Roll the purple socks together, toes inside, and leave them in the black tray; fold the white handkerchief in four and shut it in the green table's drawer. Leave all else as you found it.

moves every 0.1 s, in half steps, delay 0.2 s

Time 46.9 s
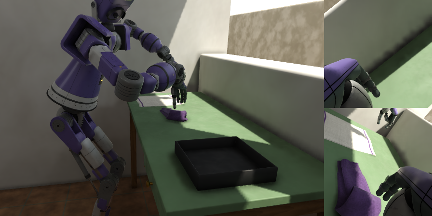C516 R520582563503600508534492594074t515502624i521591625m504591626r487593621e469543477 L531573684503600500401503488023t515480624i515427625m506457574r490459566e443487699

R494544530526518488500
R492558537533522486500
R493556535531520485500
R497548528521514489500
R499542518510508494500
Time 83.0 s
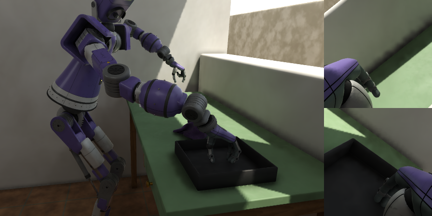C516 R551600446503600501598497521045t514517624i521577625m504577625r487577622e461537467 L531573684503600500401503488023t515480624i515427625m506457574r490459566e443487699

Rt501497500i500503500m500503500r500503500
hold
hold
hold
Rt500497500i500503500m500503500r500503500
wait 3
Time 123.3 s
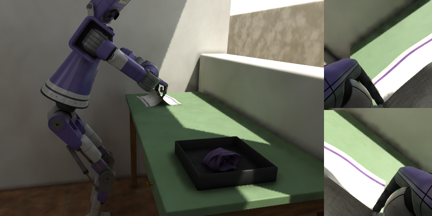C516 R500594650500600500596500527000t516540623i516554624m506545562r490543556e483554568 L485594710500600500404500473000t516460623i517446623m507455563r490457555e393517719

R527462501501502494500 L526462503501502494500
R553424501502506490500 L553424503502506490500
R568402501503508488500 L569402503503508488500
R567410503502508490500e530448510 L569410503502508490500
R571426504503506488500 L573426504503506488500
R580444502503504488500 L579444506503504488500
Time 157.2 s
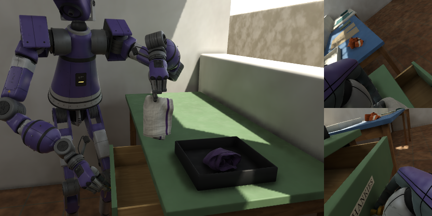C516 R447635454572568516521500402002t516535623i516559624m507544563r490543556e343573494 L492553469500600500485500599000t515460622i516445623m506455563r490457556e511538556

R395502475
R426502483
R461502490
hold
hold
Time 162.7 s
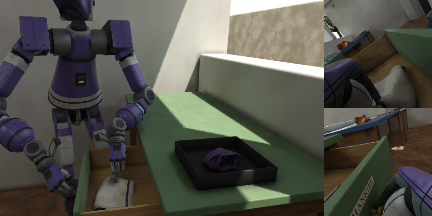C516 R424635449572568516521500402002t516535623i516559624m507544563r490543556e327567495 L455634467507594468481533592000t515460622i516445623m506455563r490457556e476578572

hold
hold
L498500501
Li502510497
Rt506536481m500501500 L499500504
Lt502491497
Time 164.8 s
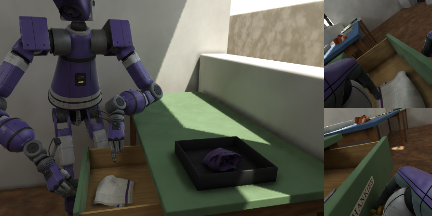C516 R424635449572568516521500402002t516535623i516559624m507545563r490543556e327567495 L453613477503599485480515597016t515475624i515432626m507456574r490460566e487572572

L499412496518500503500e515474442
L499444498
L499478498
L500498500502500500500
L500500498
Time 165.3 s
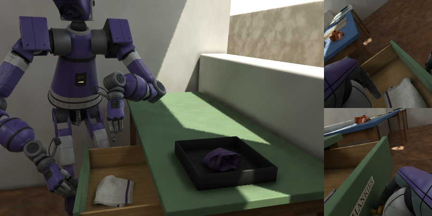C516 R424635449572568516521500402002t516535623i516559624m507545563r490543556e327567495 L453592476500600499480501598018t515476624i515430626m507456575r490460566e491566559

hold
hold
hold
R532502504 L519472505t500506500i500495500
R575502513 L540444512t500511500i500489500
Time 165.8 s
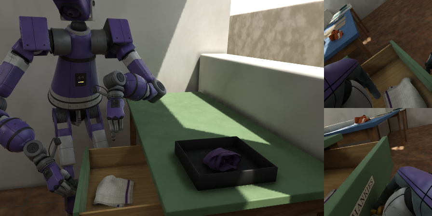C516 R424635449572568516521500402002t516535623i516559624m507545563r490543556e327567495 L453592476500600500480500598018t515476624i515430626m507456575r490460566e491566559

R612502523t505536481i507469482 L552428513t500516500i500485500
R624502524 L555434512t500517500i500483499
R622502525e595530502 L553432512t500518500i500483500
R622502525e600526505 L548434512t500518500i500483499
R622502525e605522510 L533456508t500515498i500486498
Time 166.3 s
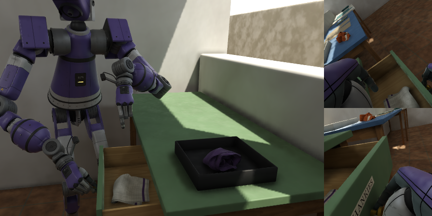C516 R442635453571569515520501402002t515534623i516558623m507545563r490543556e338571493 L463577479500600500480500598045t515494624i515411625m507456575r490460566e497560560

R622502525e607518517
R622502523e612514521
R616502524e611508525
R608502522e607502527 Lt500501500
R594502518e596496527
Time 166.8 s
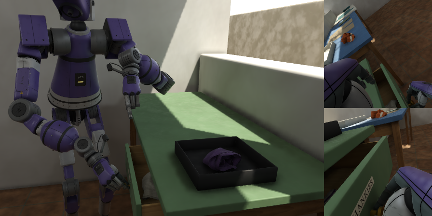C516 R470635458571569515521501402002t515534623i516557623m507545563r490543556e362575494 L468570481500600500480500598071t515512623i515394624m507456575r490460566e502556561

R571502514
R551502509
R544502507
R542502507
R530502506
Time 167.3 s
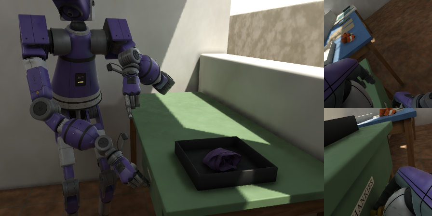C516 R486635462571569515520501402002t515534623i516557623m507545563r490543556e381574499 L468570481500600500480500598072t515513623i515394624m507456575r490460566e502556561

R520502503
R520502503
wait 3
L507502498
L509504496
L509504496
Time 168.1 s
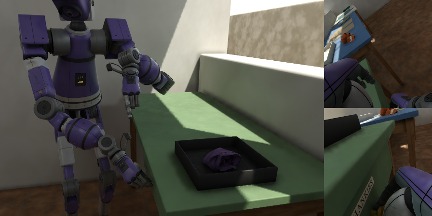C516 R488635462571569515520501402003t515533623i516557623m507545563r490543556e384574500 L468570481500600500480500598072t515513623i515394624m507456575r490460566e502556561

hold
hold
L504502499
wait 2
Rt505536483i506470484
Rt505534484i506472485
R520502503t504529487i505476488
R518502503t501513496i502489496
Rt500499500i500501500
hold
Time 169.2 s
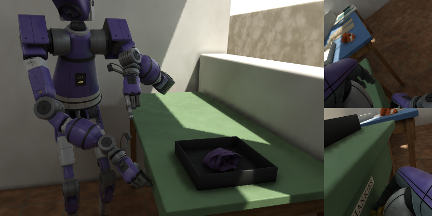C516 R488635462571569515520501402003t515533623i516557623m507545563r490543556e384574500 L469570481500600500480500598072t515513623i515394624m507456575r490460566e502556561

R515502504t500499500i500503500
R515502504499500498500t500499500i500504501
Rt500497500i499506501
Rt500490502i499515503m500500503r500498504
R513500505t501488502i499520503m500499507r500499505
Rt501487503i499523504m500497506r500499505
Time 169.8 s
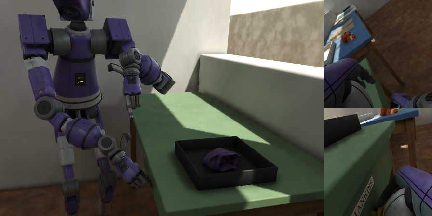C516 R489636462571569515520501402005t515530622i516557622m507545563r490543556e385573500 L469570481500600500480500598072t515513623i515394624m507456575r490460566e502556561

Rt501487502i500519502m499499506r500499505
Rt502491501i500514501m499500505r500499505
Rt503491501i501512500
Rt504490501i501510500
R509498506t505487501i502510500m500500501
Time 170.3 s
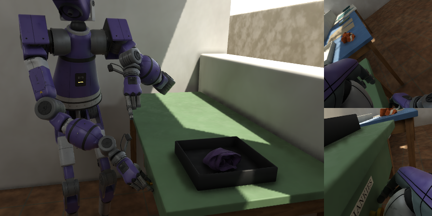C516 R489636462571569514520500402027t513519624i514580625m506543572r490540564e385574500 L469570481500600500480500598072t515513623i515394624m507456575r490460566e502556561

R473496499t507483499i503513499
R430494490t507485499i503510499
R406480482t502490499i500505500e388506463
R411456483t498497500i499500501
R425434487t497496501i498503501
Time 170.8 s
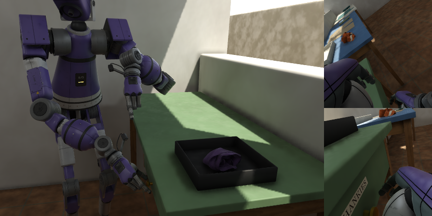C516 R483635461571569515520500402054t518501624i517597624m506544574r490540566e377575499 L470570481500600500480500598072t515513623i515394624m507456575r490460566e502556561

R433428489t498492500i499508499
R454444492t499491499
R482476497
R498496500
hold
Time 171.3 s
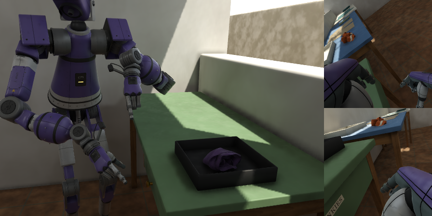C516 R464621457571568514520500402068t515490624i515604624m506544574r490540566e353572489 L469570481500600500480500598072t515513623i515394624m507456575r490460566e502556561

hold
hold
hold
hold
hold
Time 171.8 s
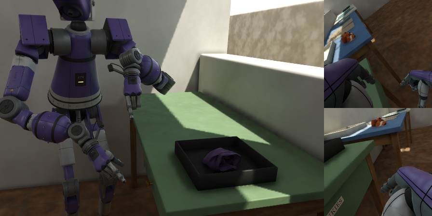C516 R463621457572568515520500402071t515488623i515604624m506544574r490540566e352572489 L469570481500600500480500598072t515513623i515394624m507456575r490460566e502556561

hold
hold
hold
hold
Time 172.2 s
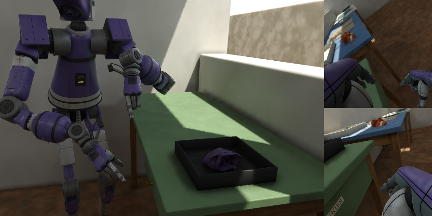C516 R464621457572568515520500402071t515488623i515604624m506544574r490540566e352572489 L469570481500600500480500598072t515513623i515394624m507456575r490460566e502556561

hold
hold
hold
hold
hold
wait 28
done
